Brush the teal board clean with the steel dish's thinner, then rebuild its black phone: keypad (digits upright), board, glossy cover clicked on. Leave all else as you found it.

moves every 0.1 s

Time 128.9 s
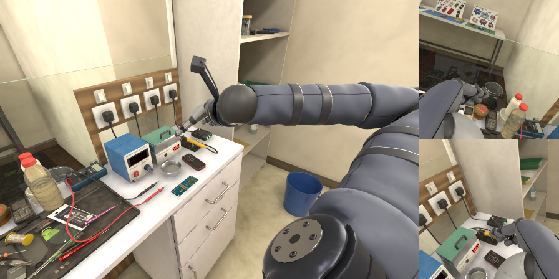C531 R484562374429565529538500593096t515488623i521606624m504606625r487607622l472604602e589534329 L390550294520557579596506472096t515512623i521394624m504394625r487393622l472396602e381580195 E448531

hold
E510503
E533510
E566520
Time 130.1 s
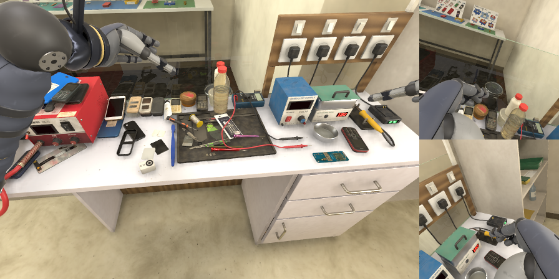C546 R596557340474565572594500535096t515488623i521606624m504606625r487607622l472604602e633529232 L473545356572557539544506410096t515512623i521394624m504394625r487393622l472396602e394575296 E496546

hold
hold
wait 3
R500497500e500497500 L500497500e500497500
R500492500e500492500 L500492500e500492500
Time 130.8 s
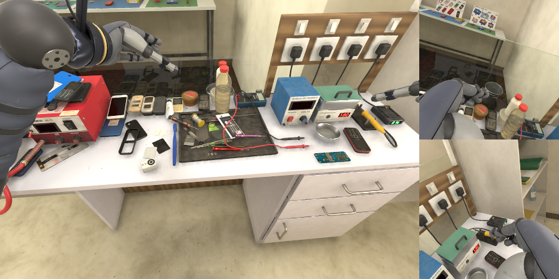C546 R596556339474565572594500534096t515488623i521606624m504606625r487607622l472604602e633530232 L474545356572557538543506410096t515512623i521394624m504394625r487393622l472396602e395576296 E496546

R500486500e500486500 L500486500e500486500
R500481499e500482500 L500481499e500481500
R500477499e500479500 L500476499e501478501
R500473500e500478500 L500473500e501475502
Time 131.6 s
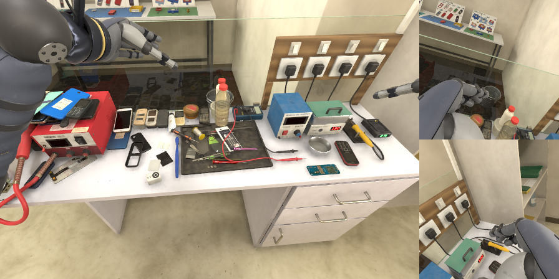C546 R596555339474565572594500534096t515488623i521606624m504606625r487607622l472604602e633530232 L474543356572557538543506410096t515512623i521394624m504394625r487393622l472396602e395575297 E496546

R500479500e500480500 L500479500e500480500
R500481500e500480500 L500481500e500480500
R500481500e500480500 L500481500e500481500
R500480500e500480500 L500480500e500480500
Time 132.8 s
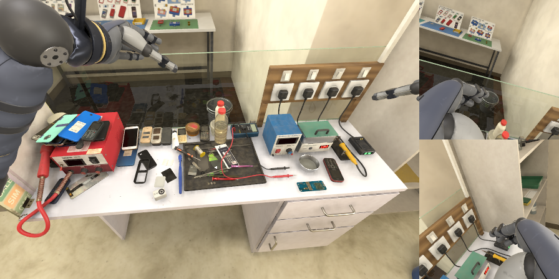C546 R596556339474565572594500534096t515488623i521606624m504606625r487607622l472604602e633530232 L474545356572558538543506410096t515512623i521394624m504394625r487393622l472396602e395576296 E496546

R499496499e500493500
hold
hold
hold
R500499500
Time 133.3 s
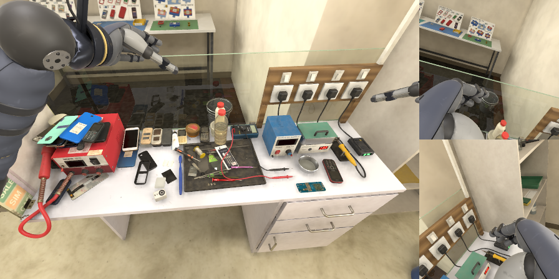C546 R596557339474565572594500534096t515488623i521606624m504606625r487607622l472604602e633529232 L474545356572557538543506410096t515512623i521394624m504394625r487393622l472396602e395575296 E496546

hold
B505500508
B513500523
L498501502 B523501541
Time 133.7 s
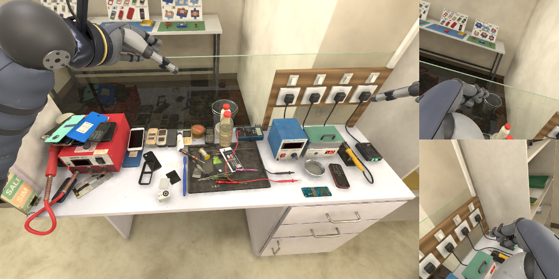C546 R596556339474564572594500534096t515488623i521606624m504606625r487607622l472604602e633529230 L474544356572557539543506410096t515512623i521394624m504394625r487393622l472396602e395575298 E496546

R497501506 B530501554
L496502505 B535502561
B537502563
R499499499 B535502560
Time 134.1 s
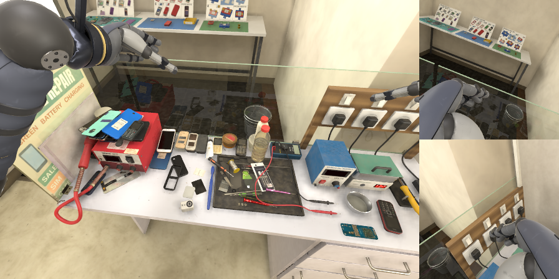C546 R596557339474565572594500534096t515488623i521606624m504606625r487607622l472604602e634530227 L474545356572558538543506410096t515512623i521394624m504394625r487393622l472396602e396575296 E496546

B530502552
B523501540
R501499497 B513501522
R502499496
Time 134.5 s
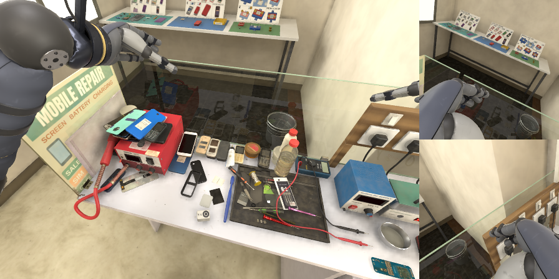C546 R596557339474565572594500534096t515488623i521606624m504606625r487607622l472604602e634530231 L474545356572557538543505410096t515512623i521394624m504394625r487393622l472396602e395575295 E496546

R503498494 L503498496
L503498496
hold
hold
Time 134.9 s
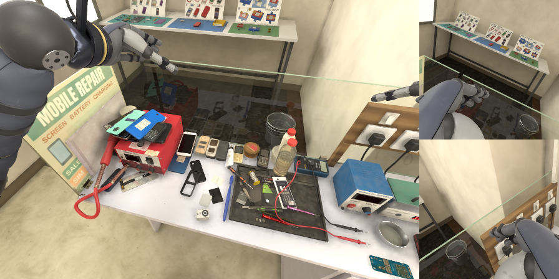C546 R596557339474565572594500534096t515488623i521606624m504606625r487607622l472604602e633529232 L474545356572557538543506410096t515512623i521394624m504394625r487393622l472396602e394575296 E496546

hold
hold
hold
hold
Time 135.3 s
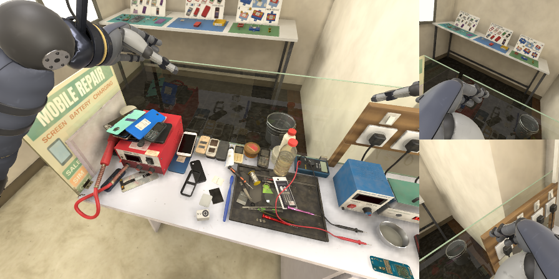C546 R596557339474565572594500534096t515488623i521606624m504606625r487607622l472604602e633529232 L474545356572557538543506410096t515512623i521394624m504394625r487393622l472396602e394575296 E496546

hold
E495503
E473514
E442530
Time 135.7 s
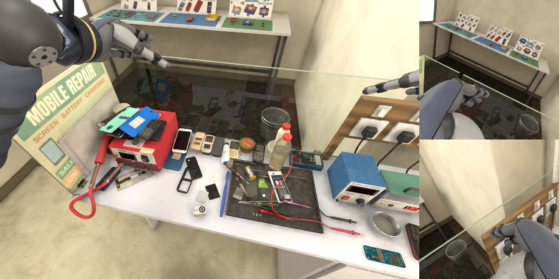C548 R590556345470565570592500540096t515488623i521606624m504606625r487607622l472604602e633529240 L466544354570557543549506413096t515512623i521394624m504394625r487393622l472396602e391575290 E492548

E413545
E400552
E407549
E435534
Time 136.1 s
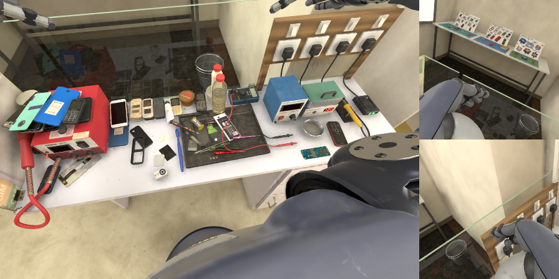C560 R538552375445565553569500573096t515488623i521606624m504606625r487607622l472604602e619525295 L421541335547557567579506439096t515512623i521394624m504394625r487393622l472396602e377571246 E469560

hold
hold
hold
hold
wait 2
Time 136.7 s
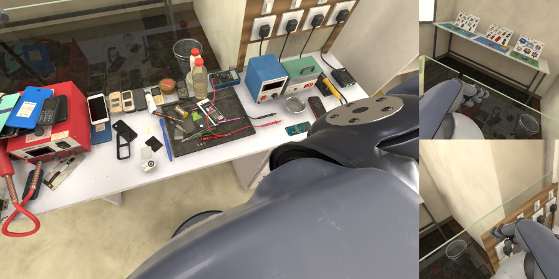C562 R526552378441565548563500578096t515488623i521606624m504606625r487607622l472604602e613524305 L413540329542557570584506445096t515512623i521394624m504394625r487393622l472396602e376570237 E465562

hold
Rm500497500
Ri498500500m500480498r500487501l500497502
Ri496500500m500453483r500460494l502476507
Ri495500500m502445459r502439468l506444494
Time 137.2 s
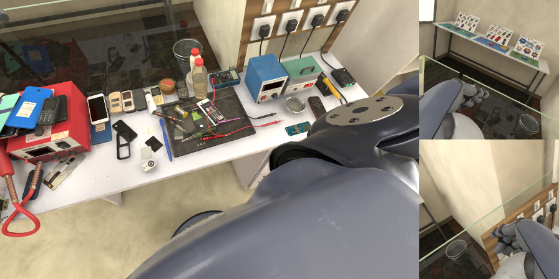C562 R526552378441565548563500578084t515488623i518605624m504569615r487576619l473588609e613524305 L413540329542557570584506445096t515512623i521394624m504394625r487393622l472396602e376570237 E465562

Rm503462455r503450451l507440465
Ri498500500m502486468r502477458l504464454
Rr501496479l501492468
Rl500501486
